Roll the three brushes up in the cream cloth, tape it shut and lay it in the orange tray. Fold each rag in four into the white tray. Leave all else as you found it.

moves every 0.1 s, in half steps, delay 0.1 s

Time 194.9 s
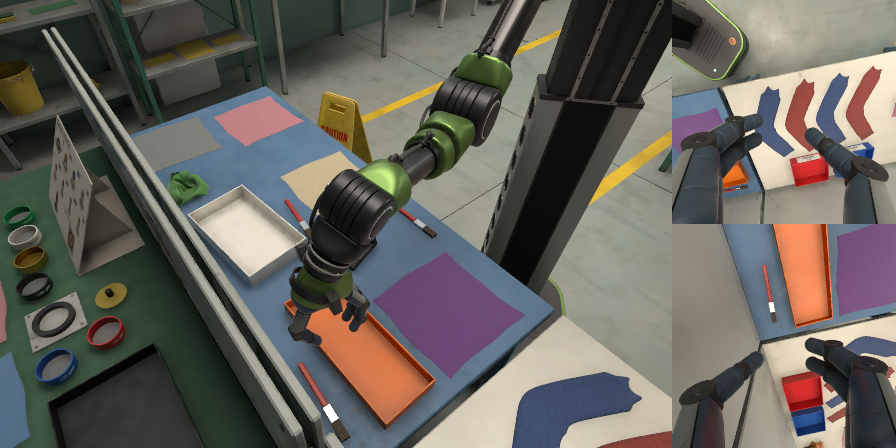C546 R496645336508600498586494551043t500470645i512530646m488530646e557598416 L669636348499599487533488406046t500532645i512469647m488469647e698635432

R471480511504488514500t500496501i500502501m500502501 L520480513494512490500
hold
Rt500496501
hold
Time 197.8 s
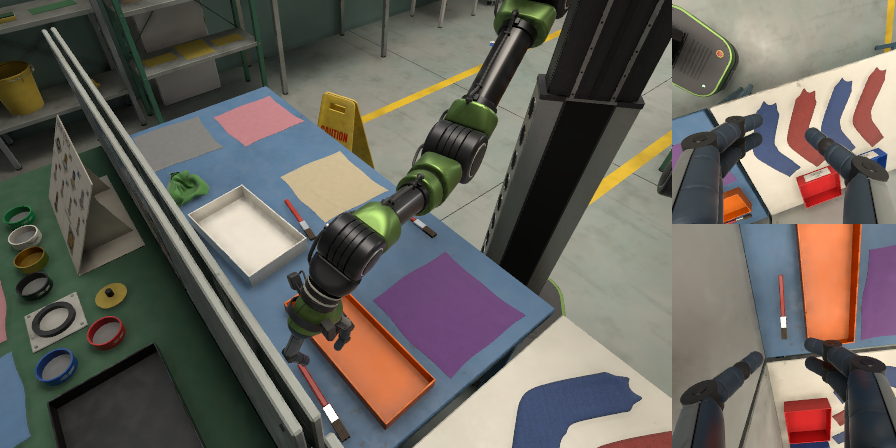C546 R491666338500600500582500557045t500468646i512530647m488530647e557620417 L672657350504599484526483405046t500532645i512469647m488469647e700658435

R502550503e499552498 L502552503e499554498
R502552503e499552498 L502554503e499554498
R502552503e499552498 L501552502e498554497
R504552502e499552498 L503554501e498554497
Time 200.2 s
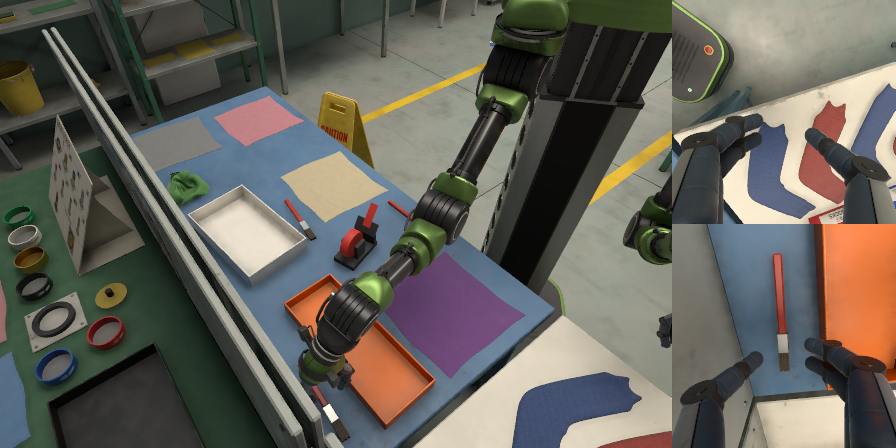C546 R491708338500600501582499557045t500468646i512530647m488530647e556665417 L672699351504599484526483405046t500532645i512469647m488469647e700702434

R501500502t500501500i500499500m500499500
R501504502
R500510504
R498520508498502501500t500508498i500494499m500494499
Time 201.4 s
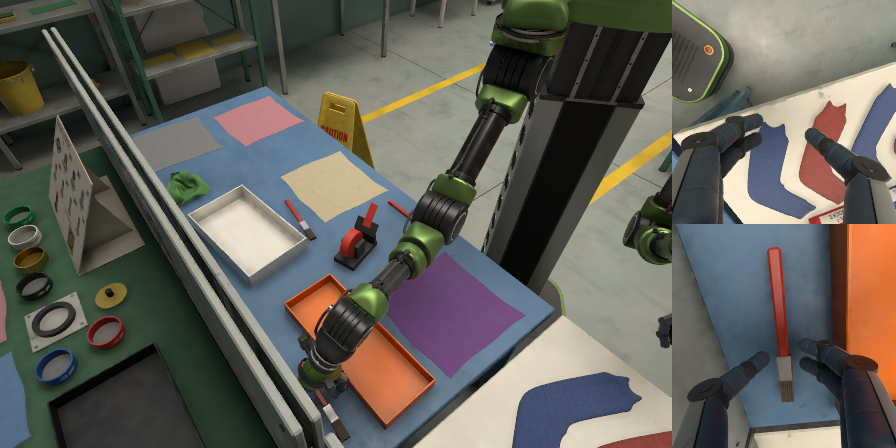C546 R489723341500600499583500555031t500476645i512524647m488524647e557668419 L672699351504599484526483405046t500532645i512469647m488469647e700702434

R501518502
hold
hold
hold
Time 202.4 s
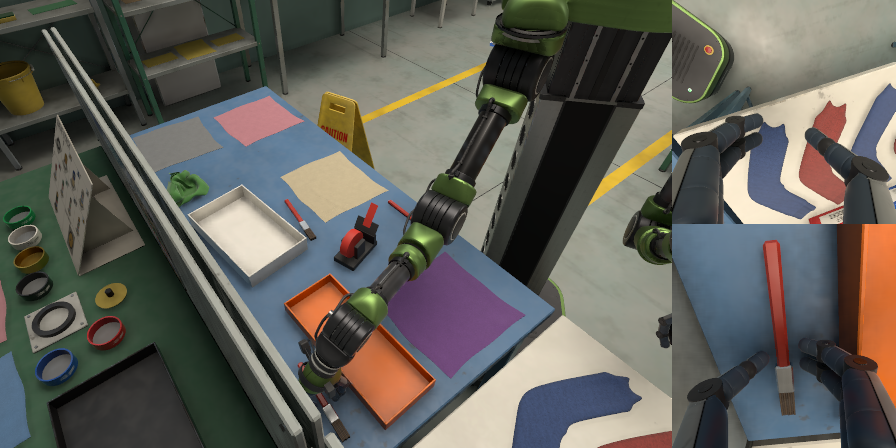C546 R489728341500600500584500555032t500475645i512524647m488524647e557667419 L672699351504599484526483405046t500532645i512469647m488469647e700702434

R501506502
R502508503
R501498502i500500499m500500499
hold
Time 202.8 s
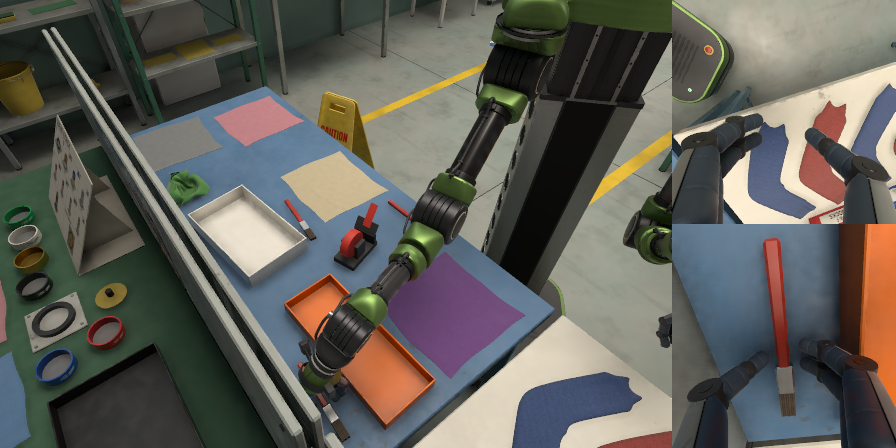C546 R489728341500600500584500555032t500475645i512524647m488524647e556667419 L672699351504599484526483405046t500532645i512469647m488469647e700702434

hold
hold
R504496502
hold
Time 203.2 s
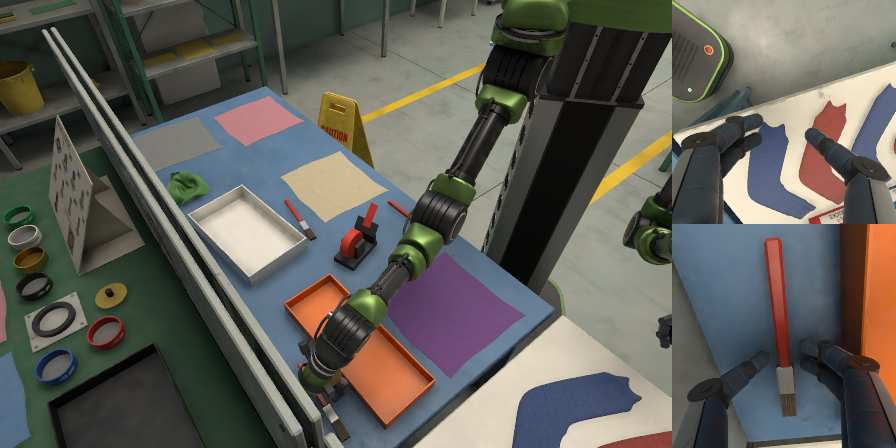C546 R488728341500600500584500555032t500475645i512524646m488524646e556667419 L672699350504599484526483405046t500532645i512469647m488469647e700702434

Rt500505500i500496500m500496500
hold
hold
Rt500505500i500496500m500496500
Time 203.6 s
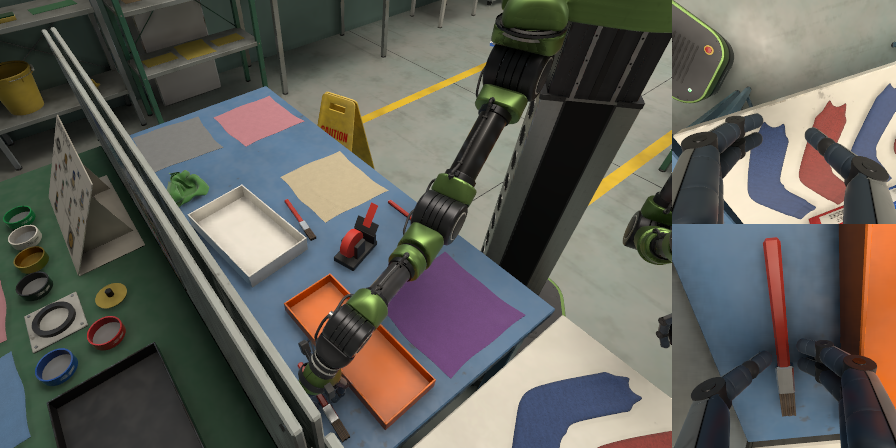C546 R489728341500600500584500555027t500478645i512522646m488522646e556667419 L672699351504599484526483405046t500532645i512469647m488469647e700702434

Rt500505500i500496500m500496500
hold
Rt500505500i500496500m500496500
Rt500505500i500496500m500496500
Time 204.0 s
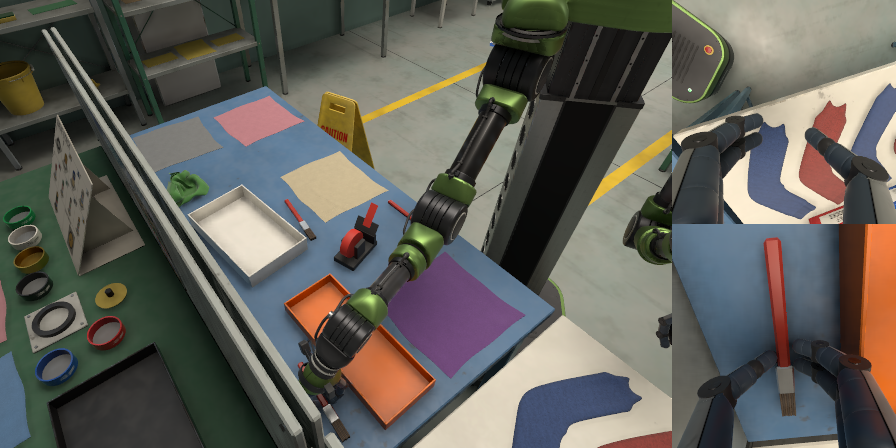C546 R489728341500600500584500555017t500483645i512518646m488518646e556667419 L672699351504599484526483405046t500532645i512469647m488469647e700702434

Rt500499500m500501500
Rt500499500i500496501
Rt500504499i500499500m500497500
Rt500511496i500495498m500493498
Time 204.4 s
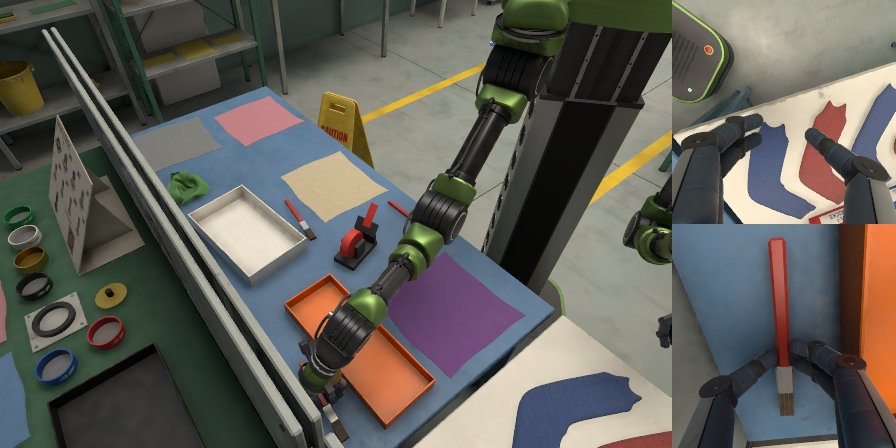C546 R489728341500600500584500555015t500484646i512514647m488518646e556667419 L672699351504599484526483405046t500532645i512469647m488469647e700702434

Rt500516494i500491496m500488497
Rt500515493i500489495m500488495
Rt500514494i500488495m500487495
hold
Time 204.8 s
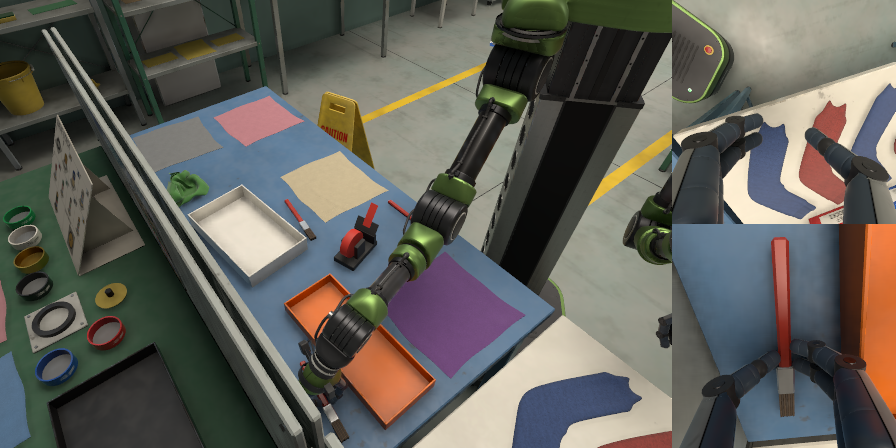C546 R489728341500600500584500555011t500488645i512514646m488516646e556667419 L672699351504599484526483405046t500532645i512469647m488469647e700702434

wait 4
R501496502
hold
hold
R502492503
R502488503
R503476505
R506466506
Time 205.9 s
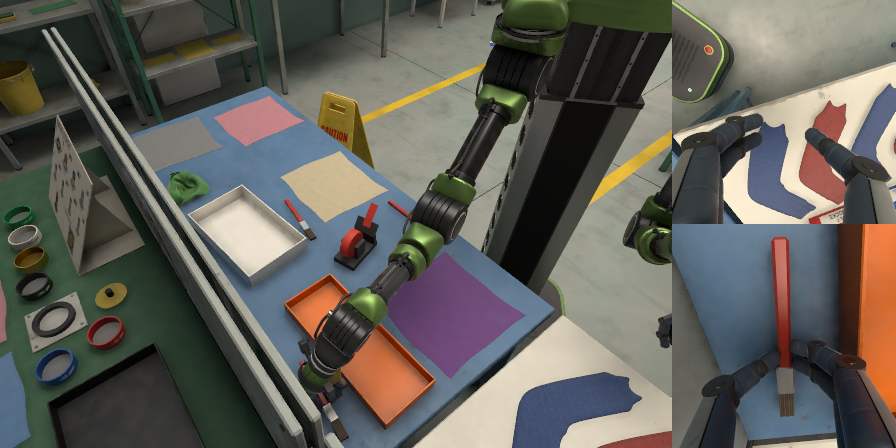C546 R488727341500600500584500555011t500488645i512514646m488516646e556667419 L672699351504599484526483405046t500532645i512469647m488469647e700702434

R509456511
R512448516
R517442523
R524440530
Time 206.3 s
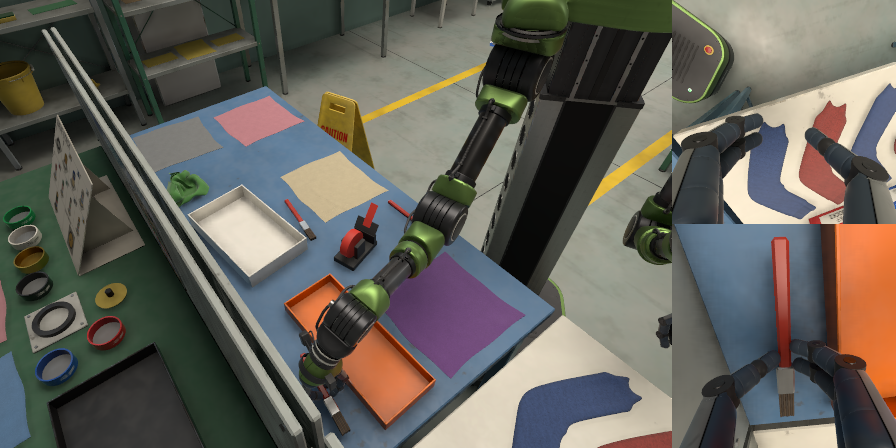C546 R490720343500600499584500555011t500488645i512514646m488516646e557669421 L672699351504599484526483405046t500532645i512469647m488469647e700702434

R531440537
R536442546
R541448554500498500500
R547454563500496500500
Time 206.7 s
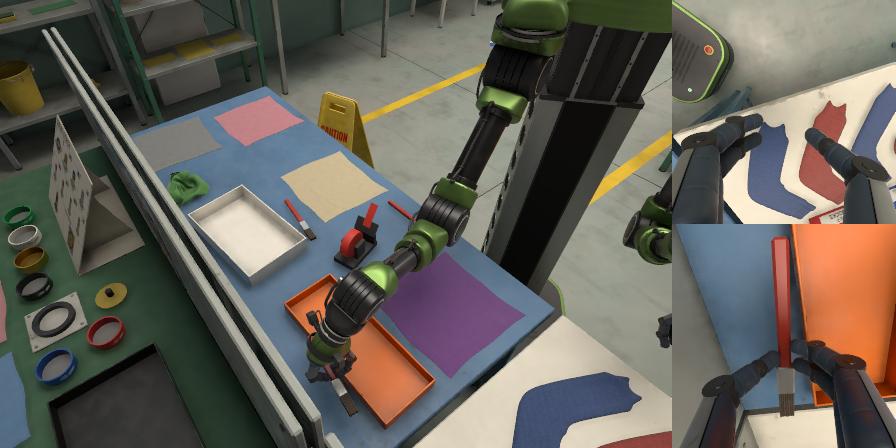C546 R494710349500600499584501555011t500488645i512514646m488516646e560675425 L672699351504599484526483405046t500532645i512469647m488469647e700702434

R553462573502494499500
R557468580502492499500
R560474587502492499500
R562478591502492499500
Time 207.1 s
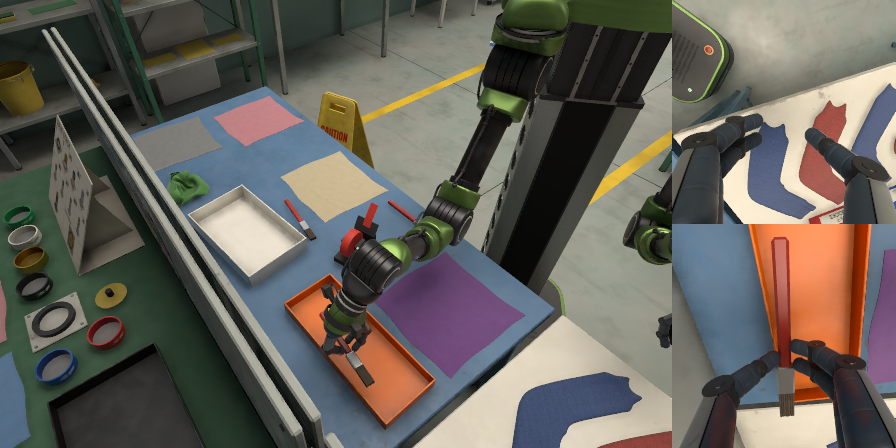C546 R503704361499600499582501558011t500488645i512514646m488516646e566683432 L672699351504599484526483405046t500532645i512469647m488469647e700702434

R564480594502492499500
R566482593502490499500
R566484593502490499500
R557486580
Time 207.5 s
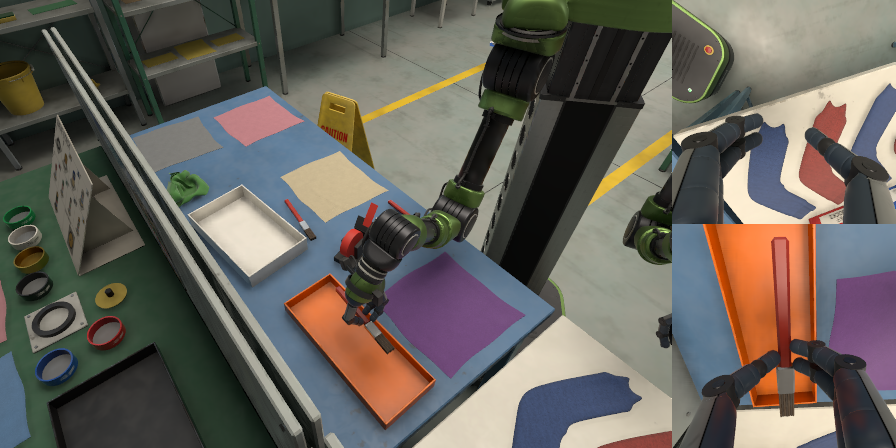C546 R514701377499600499579501562011t500488645i512514646m488516646e573692442 L672699351504599484526483405046t500532645i512469647m488469647e700702434

R539492551t500512495m500487495
hold
hold
hold
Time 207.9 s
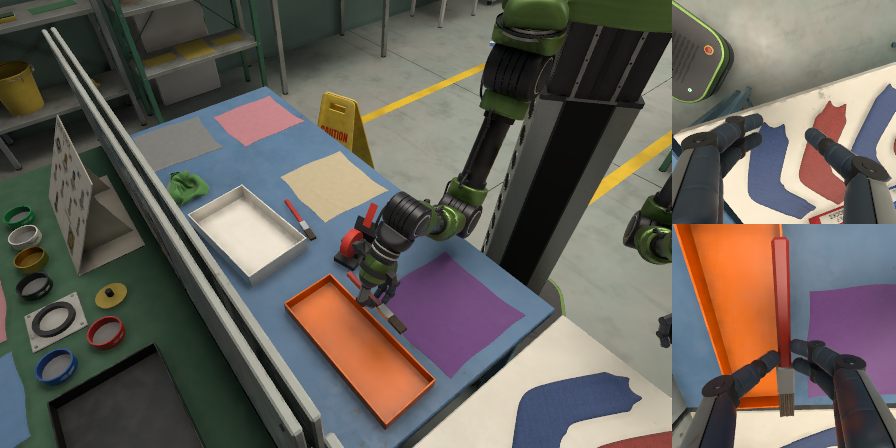C546 R520699385500600499577501563011t500487645i512514646m488516646e578696449 L672699351504599484526483405046t500532645i512469647m488469647e700702434

R501498502
hold
R501492502 L502494503
R501480502e500482500 L501480502e499482498
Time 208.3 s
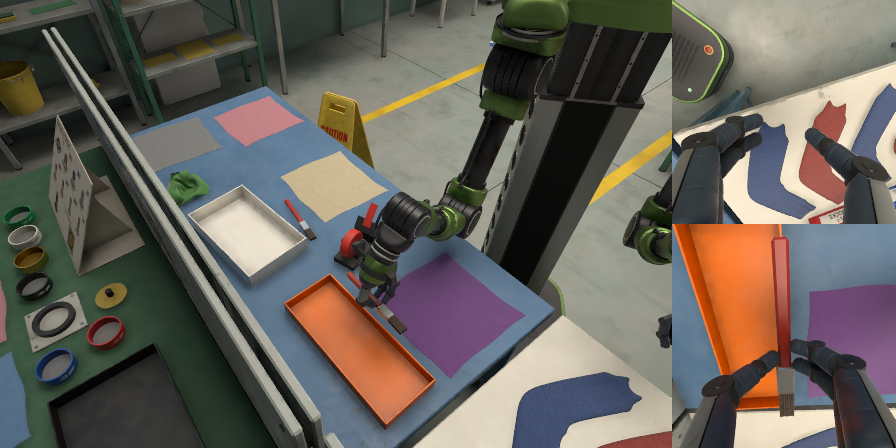C546 R519699385500600500577500563011t500487645i512514646m488516646e578696449 L672699351504599484526483405046t500532645i512469647m488469647e700702434

R501462502e500464500 L501462502e499464498
R501446502e500450500 L503448501e499448498
R501442502e499446498 L504444502e499446498
R503446501e500448500 L504448502e500446500
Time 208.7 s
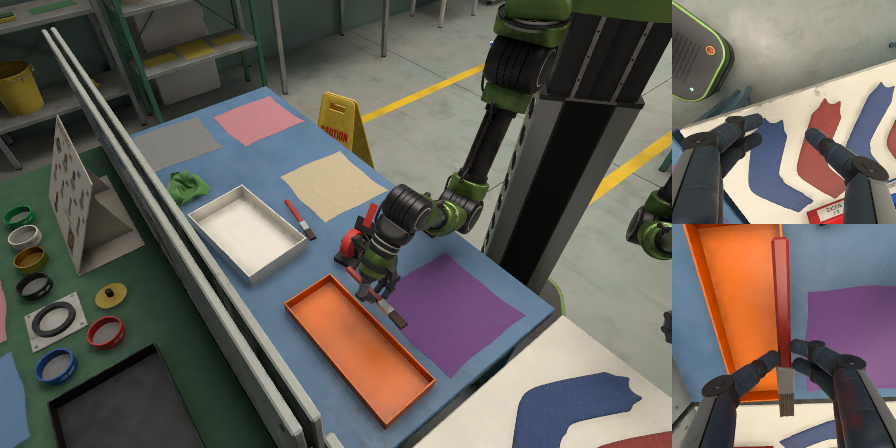C546 R519693385500600500577500563011t500487645i512514646m488516646e577691449 L672693351504599484526483405046t500532645i512469647m488469647e699697434

R503460501e502458503 L501460502e501456502
hold
hold
R501496502
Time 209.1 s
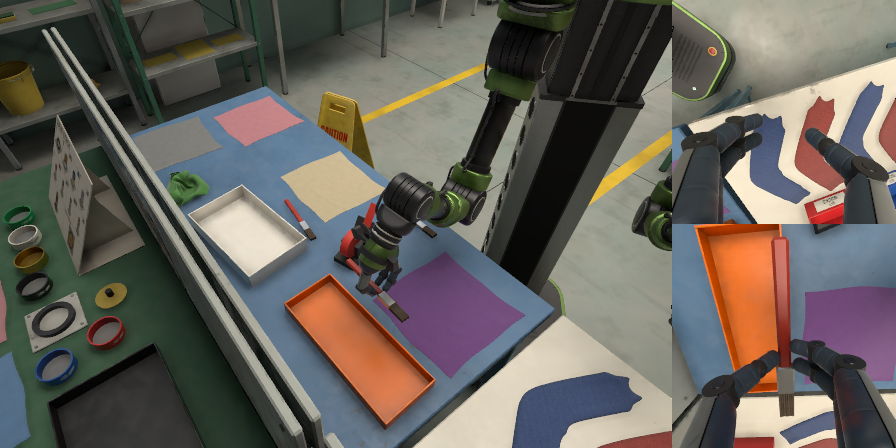C546 R519687385500600500577500563011t500487645i512514646m488516646e578683449 L672687351504599484526483405046t500532645i512469647m488469647e700690434

hold
hold
hold
B499498498
B497492491
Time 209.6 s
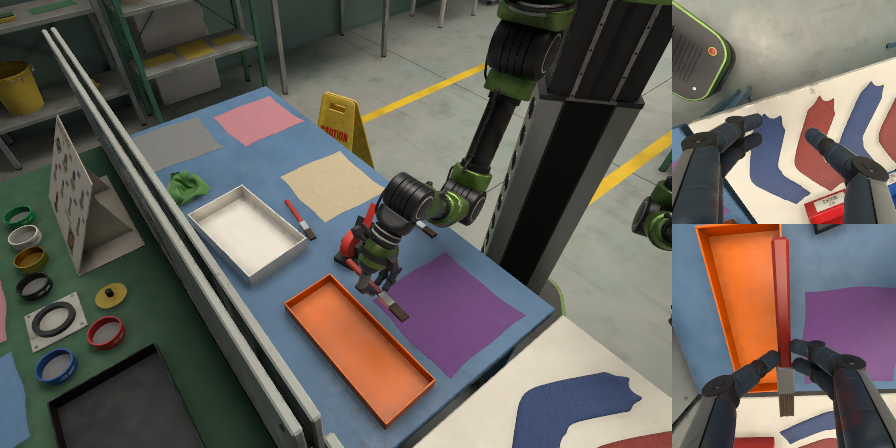C546 R519687385500600500577500563011t500487645i512514646m488516646e578683449 L672687351504599484526483405046t500532645i512469647m488469647e700690434

B494483479
B490473466
B486463454
R493502507497500499500 B482454444
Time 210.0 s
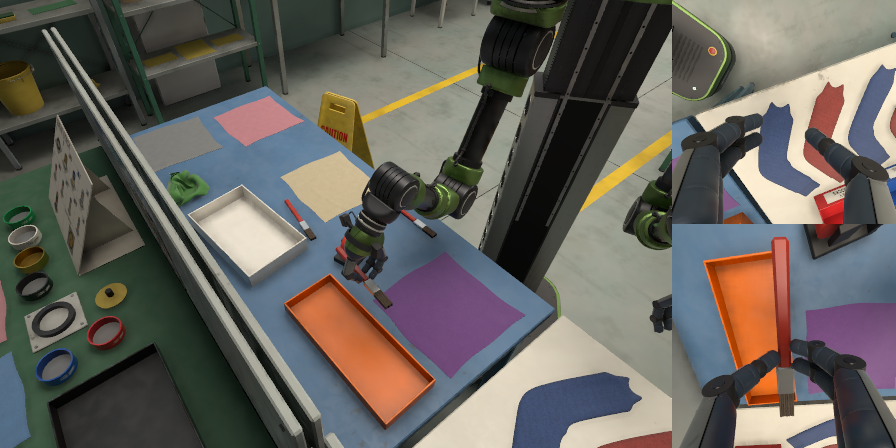C546 R509686397499600500581500559011t500487645i512514646m488516646e570683458 L660687354503599484520484403046t500532645i512469647m488469647e691690436

R497500507 B478448435
B476444429
B475441424
B474439422
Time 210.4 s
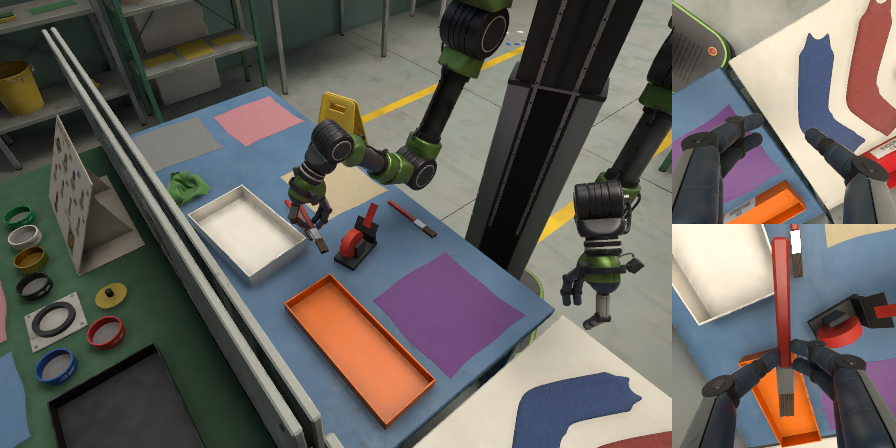C546 R481687435500600500589501545011t500487645i512514646m488516646e549684490 L623687368501599483505483402046t500532645i512469647m488469647e664690446

B474439423
Rm500486494 B475441426
B477445430
B479451437
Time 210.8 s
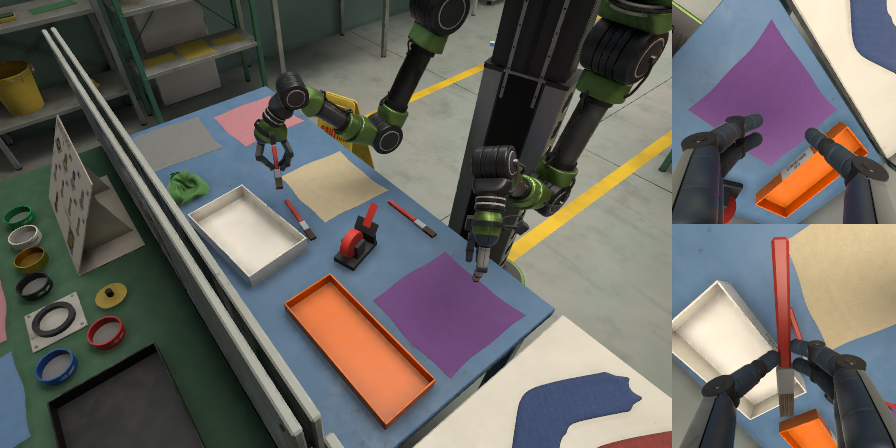C546 R451687503500600499598501521011t500487645i512514646m488516646e532684533 L571687403497599483480483404046t500532645i512469647m488469647e634690464

B482458446
B486465456
B491474468
B495485481
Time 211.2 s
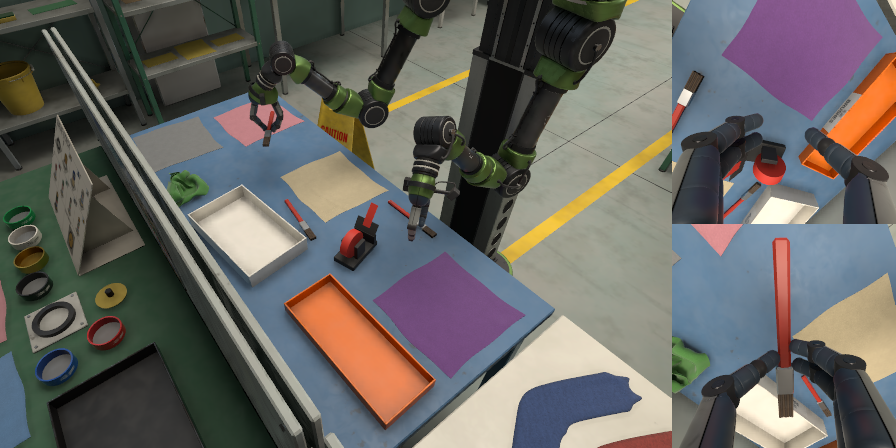C546 R442687550499600499600501505011t500487645i512514646m488516646e527684567 L544687432494599484464483408046t500532645i512469647m488469647e615690482

hold
hold
hold
hold
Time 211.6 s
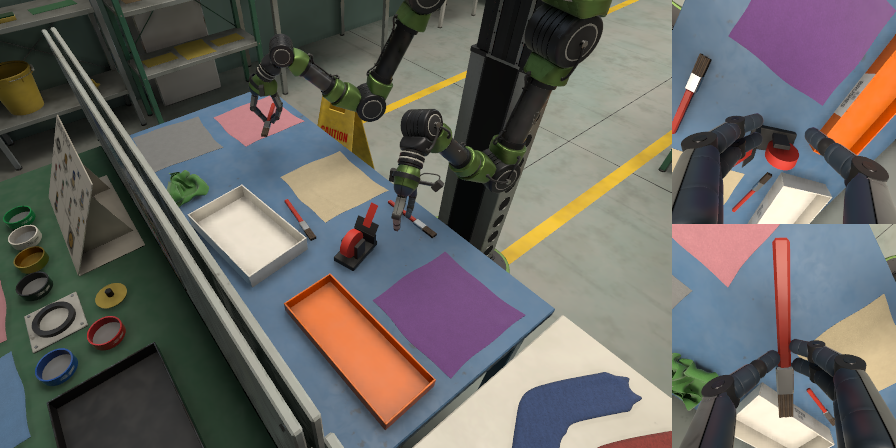C546 R440687559499600499600501501011t500487645i512514646m488516646e526683573 L538687437493599484461483410046t500532645i512469647m488469647e612690485

hold
hold
hold
hold
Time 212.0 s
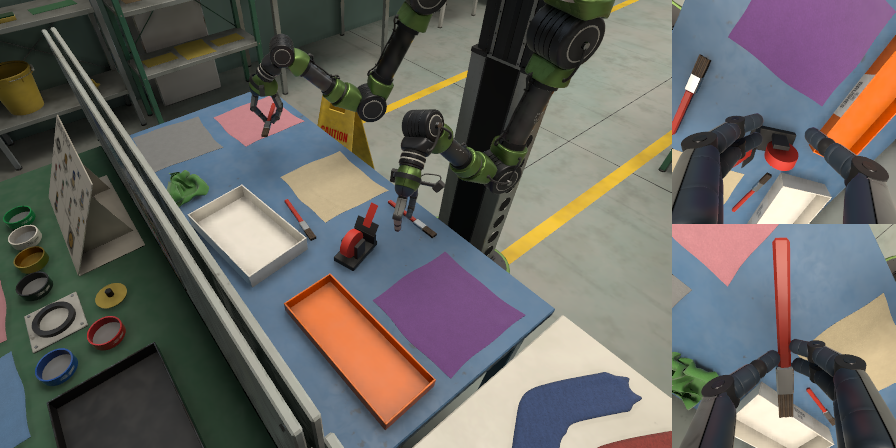C546 R440687560499600499600501501011t500487645i512514646m488516646e526684573 L538687437493599484461483410046t500532645i512469647m488469647e612690485

hold
L506500506500502500500
L509502518502506499500
L516506537503512498500t500496499i500504499m500504499
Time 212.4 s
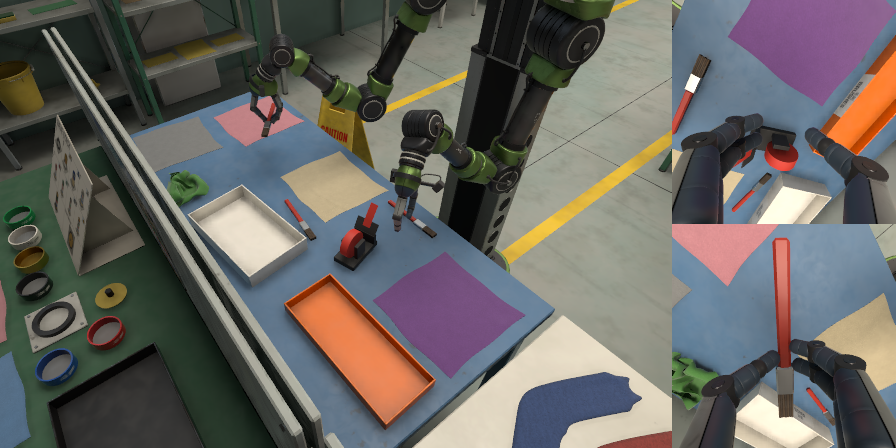C546 R440687559499600500600501501011t500487645i512514646m488516646e526683573 L538687437493599485461483410046t500532645i512469647m488469647e612690485

L521510553505518497500t500498500i500502500m500502500
L529514569507524496500t500493499i500506499m500506499
L534518580508528495500t500499501i500501501m500501501
L536518586509530492500t500495499i500504499m500504499
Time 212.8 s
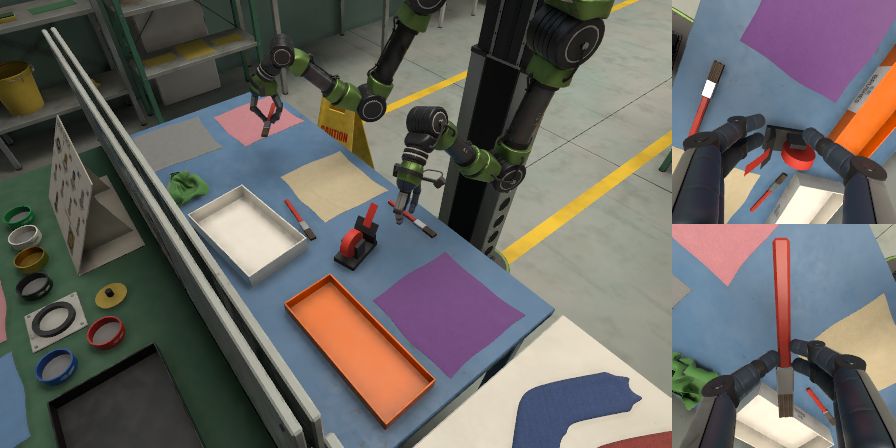C546 R440687559499600500600501501011t500487645i512514646m488516646e526683573 L541689445494599487452486413040t500529645i512472646m488472646e617691488

L537518588509530492500t500501500i500500501m500500501
L536518586510530494500t500501500
L535520585510528494500t500501501
L531524580510526494500
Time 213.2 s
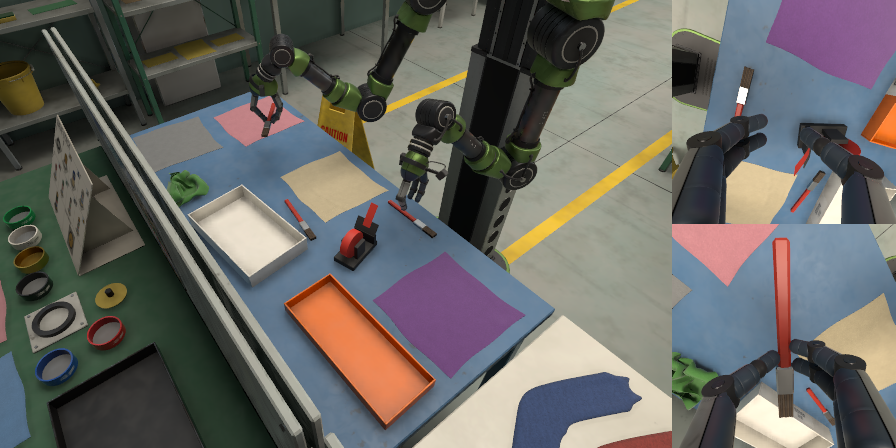C546 R440687559499600500600501501011t500487645i512514646m488516646e526683573 L547692460496600493437492423036t500527645i512474647m488474647e627691491

L527528573508524495500t500501501i500501500m500501500
L522534562507520496500t500499500
L519540552505516497500
L515548538503512498500
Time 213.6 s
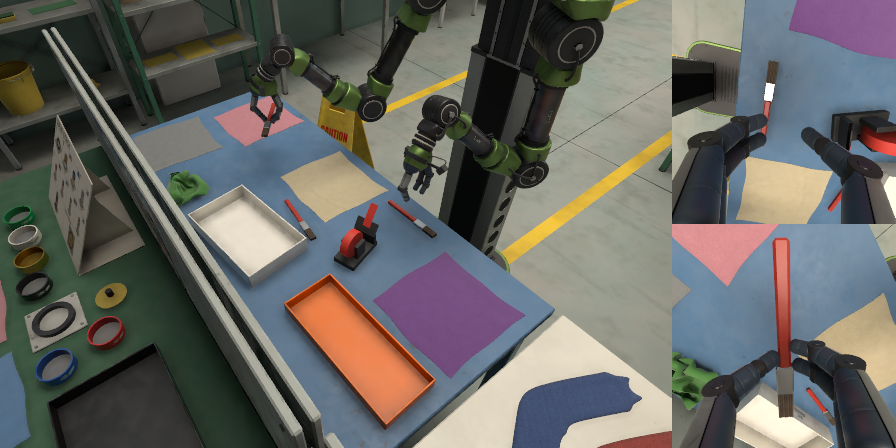C546 R440687559499600500600501501011t500487645i512514646m488516646e526683573 L551696472498600498427497431037t500528646i512474647m488474647e635691492

L509552530503508498500
L506552520
L502548515
L502536511
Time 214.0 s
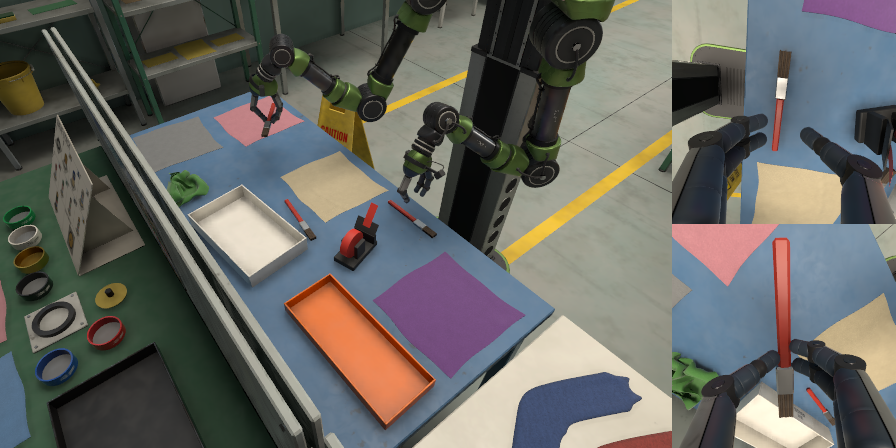C546 R440687559499600500600501501011t500487645i512514646m488516646e526683573 L553705479500600500423500437036t500527645i512474647m488474647e642691492

L502524506
L502512503
hold
hold
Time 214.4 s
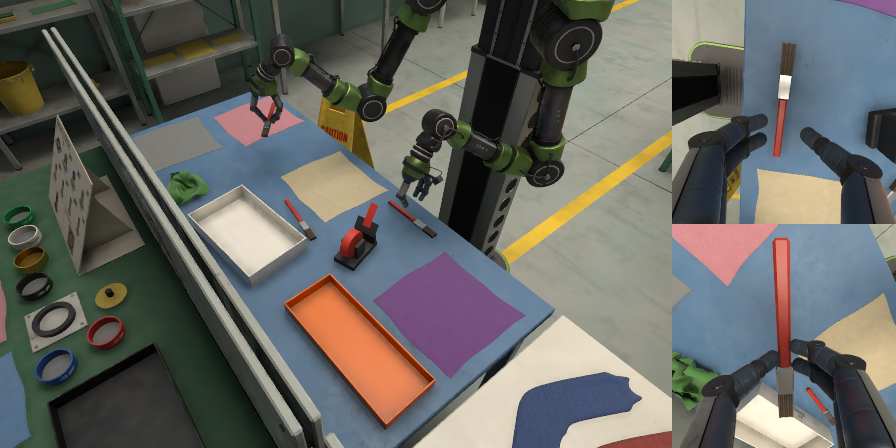C546 R440687559499600500600501501011t500487645i512514646m488516646e526683573 L553710481500600500423500437036t500527645i512474647m488474647e645690492

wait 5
L500498500
hold
hold
hold
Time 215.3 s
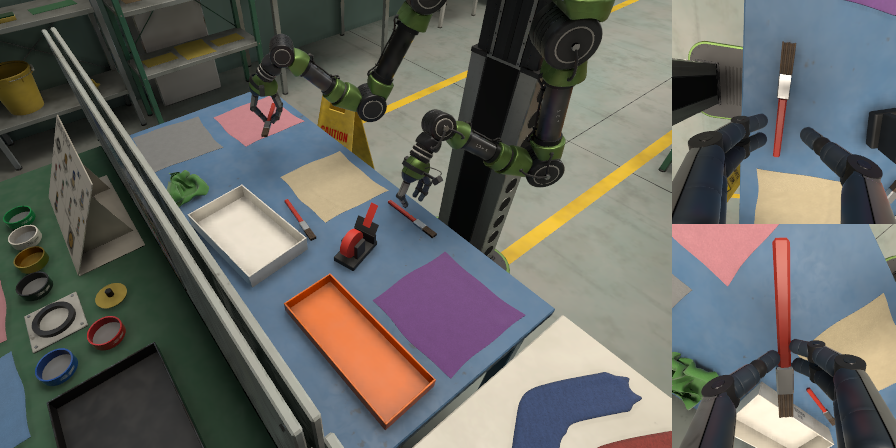C546 R440687559499600500600501501011t500487645i512514646m488516646e526683573 L553710481500600500423500437036t500527645i512474647m488474647e645690492

L503504501
L503512501i500502499m500502499
L503522501500502500500t500496499i500505499m500505499
L501532502t500498500i500502500m500502500
L501542502501504502500t500493498i500505499m500505499
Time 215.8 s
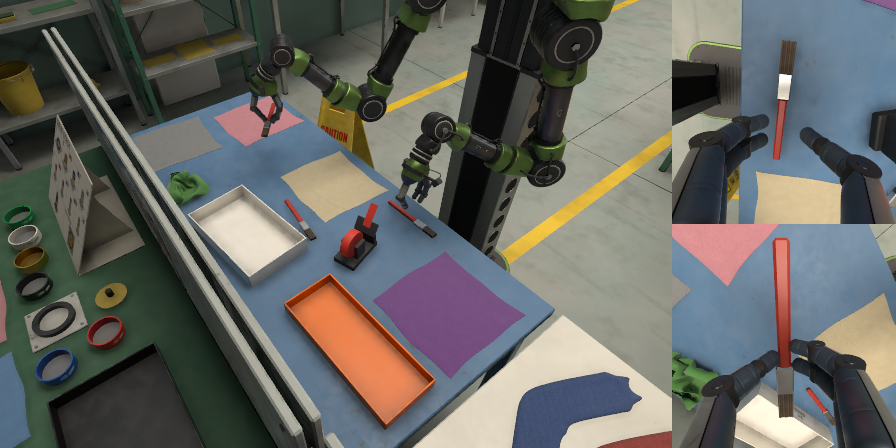C546 R440687559499600500600501501011t500487645i512514646m488516646e526683573 L553712481500600500423500437034t500526645i512476646m488476646e646690492

L502548503t500499500i500500501m500500501
L501546502t500497499i500503499m500504499
L501544502500502500500t500502501i500499500m500499500
L501538502
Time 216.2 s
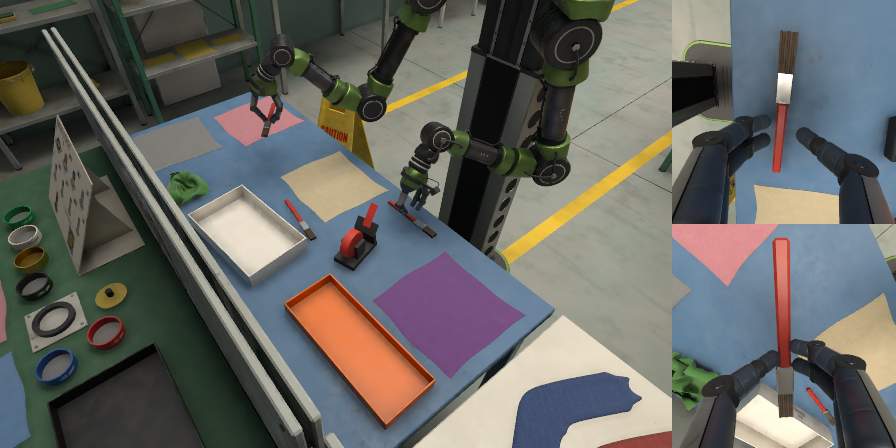C546 R440687559499600500600501501011t500487645i512514646m488516646e526683573 L552721481500600500421500438026t500522644i512478646m488479646e649689492

Rt500512496 L501534502
L501526502
L503522501
L503514501t500497499i500502499m500503499
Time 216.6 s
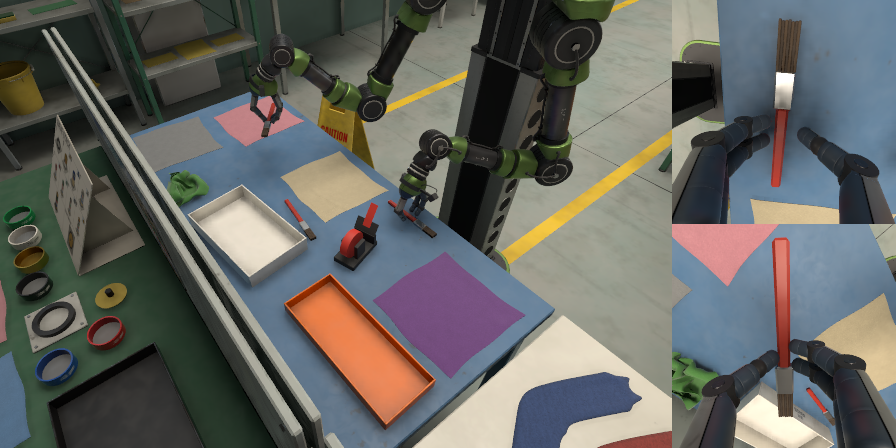C546 R440687559499600500600501501011t500486646i512514646m488515646e526683573 L552726481500600500421501439029t500523645i512478646m488478646e650689492

L503510501t500501500i500499500m500499500
Lt500495499i500503500m500503500
Lt500491497i500507498m500507498
Lt500486495i500511497m500511497
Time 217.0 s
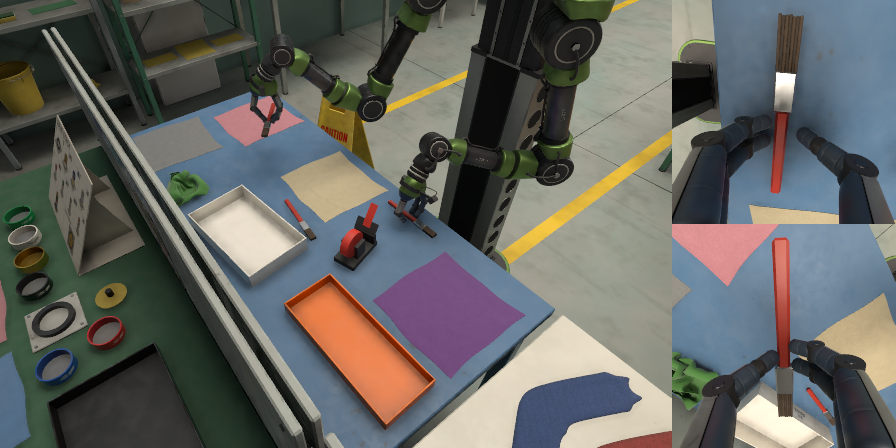C546 R440687559499600500600501501011t500486646i512514646m488515645e526683573 L552728481500600500421500439027t500522645i512478646m488478646e651689492

Lt500504502i500498501m500498501
hold
Lt500511504i500492503m500492503
Lt500503501i500503501m500503501
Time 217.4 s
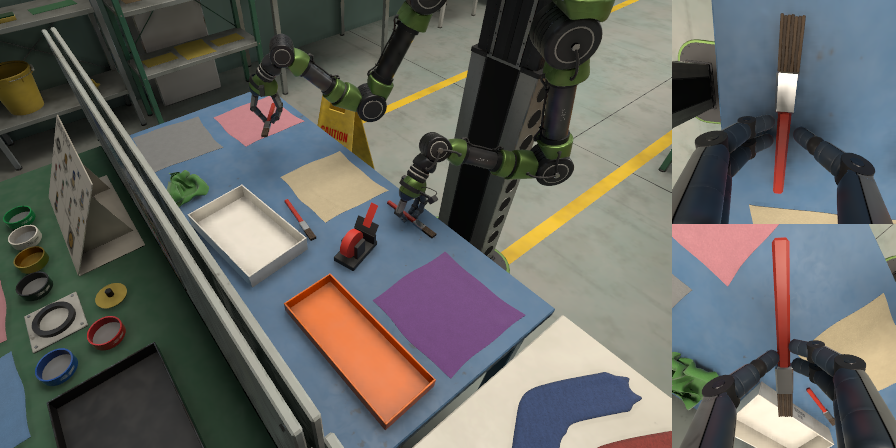C546 R440687559499600500600501501011t500486646i512514646m488515645e526683573 L552728481500600500421500439023t500520645i512480646m488480646e651689492

hold
L502502499
Li500506500m500506500
Li500506500m500506500
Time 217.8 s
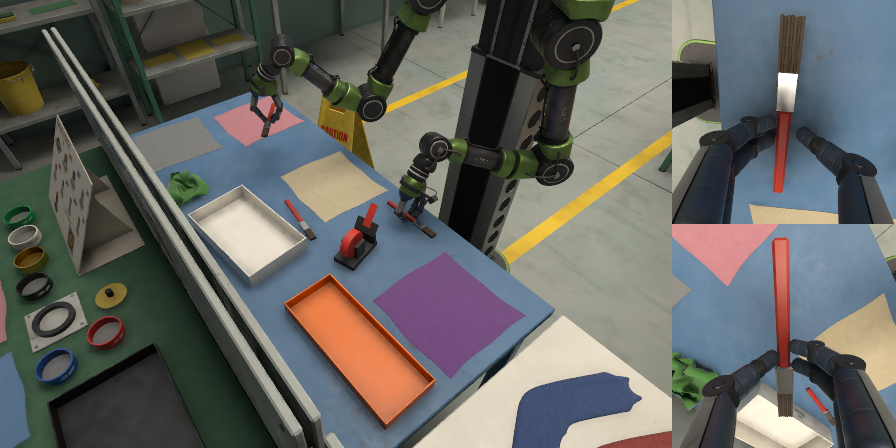C546 R440687559499600500600501501011t500486646i512514646m488515645e526683573 L552728481500600500421500439022t500522645i512483647m488484647e651689492

Li500506500m500506500
Li500506500m500506500
Li500506500m500506500
Li500506500m500506500
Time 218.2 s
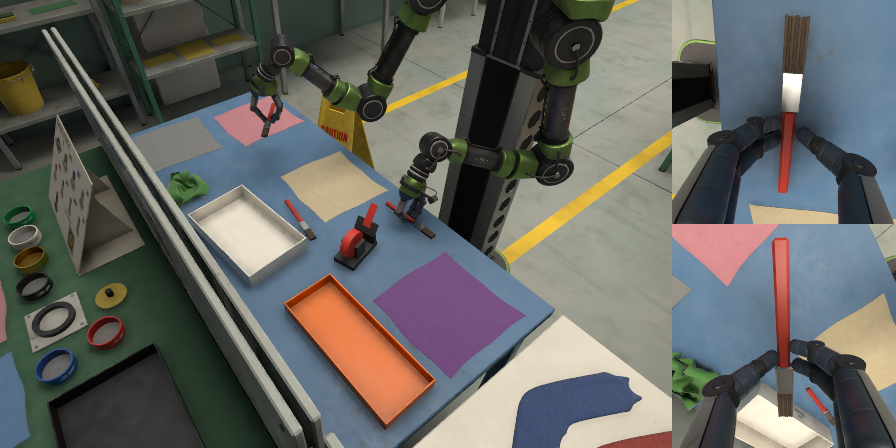C546 R440687559499600499600501501011t500486646i512514646m488515645e526683573 L552728481500600500421500439015t500522645i512489647m488490647e651689492

Li500506500m500505500
Rt500514494i500490496m500488495 Lt500494498i500504498m500504498
Lt500488496i500506496m500506496
Lt500483494i500509495m500509495
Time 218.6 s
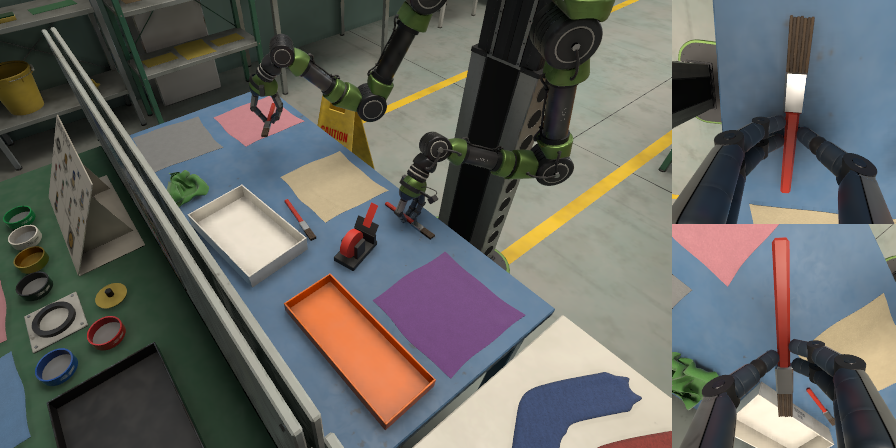C546 R440687559499600499600501501011t500486646i512514646m488515645e526683573 L552728481500600500421500439012t500523646i512493647m488494647e651689492

hold
Lt500486495i500510495m500510495
Li500511495m500511495
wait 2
L502496499
L502490499
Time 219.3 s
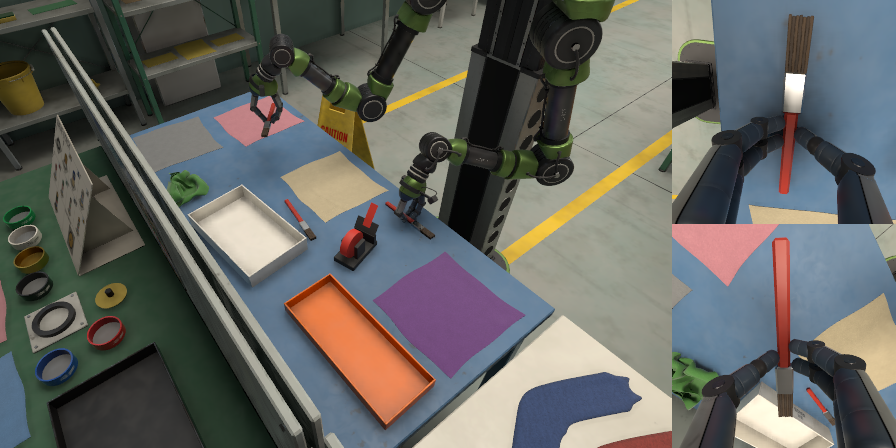C546 R440687559499600500600501501011t500486645i512514646m488515645e526683573 L552728481500600500421500439009t500520645i512493646m488493646e651689492

L502480496
L503470493
L502460489
L504450483
